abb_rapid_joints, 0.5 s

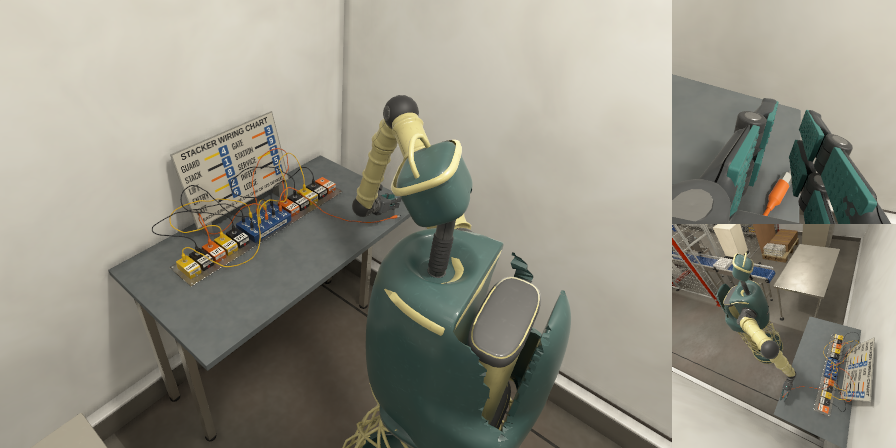R joints 125 36 -13 107 -113 -71 -14, 534 -769 934, -16 -91 -37, -98 17 0, 24. Torso joints 724. Base. Camera -202 829 2212, 42 -65 -63, -83 -55 1
MoveAbsJ [124.8,35.5,-13.4,107.2,-112.8,-70.7,-13.9], vmax, fine, tool0;
g_MoveTo 24.3;
Set_torso [723.9];
Set_base [0.0,0.0,0.0];

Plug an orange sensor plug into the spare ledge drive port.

MoveAbsJ [119.7,37.2,-7.6,99.3,-97.3,-76.4,-16.7], vmax, fine, tool0;
g_MoveTo 21.7;
